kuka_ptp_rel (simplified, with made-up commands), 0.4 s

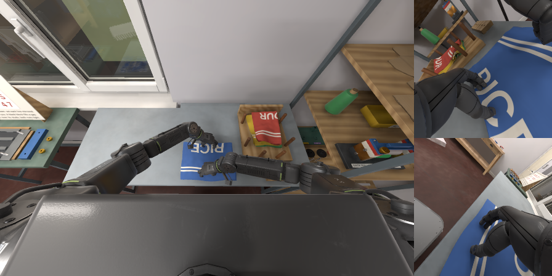R joints 28 31 -86 93 52 -33 -30, 290 -4 16, 0 0 -100, 1 100 0, 46, tips 12 10 105, 20 69 105, 5 68 105, -8 34 56, -18 33 50. L joints 38 11 -69 52 82 -46 -72, 458 -10 16, 0 0 -100, 1 100 0, 46, tips 13 -10 105, 20 -69 106, 6 -69 105, -8 -33 55, -18 -33 50. Torso joints 850. Base. Head 0 62. Camera 118 -1 761, 47 0 -88, 0 -100 0

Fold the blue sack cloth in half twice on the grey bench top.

R: PTP_REL {A1 0.14, A2 -0.11, A3 -0.07, A4 -0.39, A5 0.55, A6 0.14, A7 -0.44}
R: GRIP(43.9)
R: SET_thumb({thumb_x 0.2, thumb_y 3.2, thumb_z 0.3})
R: SET_index({index_x 0.3, index_y -3.1, index_z -0.3})
R: SET_middle({middle_x 0.5, middle_y -3.3, middle_z 0.2})
L: PTP_REL {A1 0.04, A2 -0.39, A3 0.22, A4 -0.82, A5 0.24, A6 -0.11, A7 -0.60}
L: GRIP(43.8)
L: SET_thumb({thumb_x -0.1, thumb_y -2.2, thumb_z 0.0})
L: SET_index({index_x 0.0, index_y 2.7, index_z -0.1})
L: SET_middle({middle_x 0.0, middle_y 2.7, middle_z 0.5})
